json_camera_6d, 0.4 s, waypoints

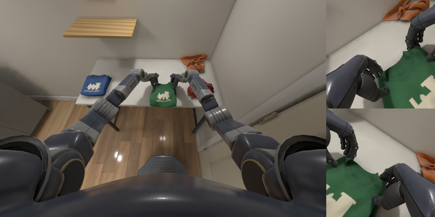R 77 -182 860, -25 53 81, -21 -85 49, 30, tips 15 24 125, 21 69 126, 4 69 125, -12 70 122, -27 72 109. L -59 -187 862, 25 53 81, -22 84 -49, 31, tips 15 -24 125, 21 -69 126, 4 -69 125, -13 -70 122, -27 -71 109. Base. Head 0 60. Camera 695, 0 -50 -87
{"right": {"position": [0.077, -0.182, 0.860], "rotation": [-0.946, 0.043, -0.323, -0.206, -0.847, 0.490], "gripper": 0.030, "thumb": [0.015, 0.024, 0.125], "index": [0.021, 0.069, 0.126], "middle": [0.004, 0.069, 0.125], "ring": [-0.012, 0.070, 0.122], "little": [-0.027, 0.072, 0.109]}, "left": {"position": [-0.059, -0.187, 0.862], "rotation": [0.943, 0.052, -0.329, -0.217, 0.845, -0.489], "gripper": 0.031, "thumb": [0.015, -0.024, 0.125], "index": [0.021, -0.069, 0.126], "middle": [0.004, -0.069, 0.125], "ring": [-0.013, -0.070, 0.122], "little": [-0.027, -0.071, 0.109]}, "base": [0.000, 0.000, 0.000], "head": [-0.001, 1.046]}

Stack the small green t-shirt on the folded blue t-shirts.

{"right": {"position": [0.079, -0.217, 0.877], "rotation": [-0.941, 0.059, -0.333, -0.216, -0.864, 0.455], "gripper": 0.030, "thumb": [0.015, 0.024, 0.125], "index": [0.021, 0.069, 0.126], "middle": [0.004, 0.069, 0.125], "ring": [-0.012, 0.070, 0.122], "little": [-0.027, 0.072, 0.109]}, "left": {"position": [-0.061, -0.222, 0.879], "rotation": [0.938, 0.069, -0.340, -0.228, 0.862, -0.453], "gripper": 0.030, "thumb": [0.015, -0.024, 0.125], "index": [0.021, -0.069, 0.126], "middle": [0.004, -0.069, 0.125], "ring": [-0.012, -0.070, 0.122], "little": [-0.027, -0.071, 0.109]}, "base": [0.000, 0.000, 0.000], "head": [-0.003, 1.044]}
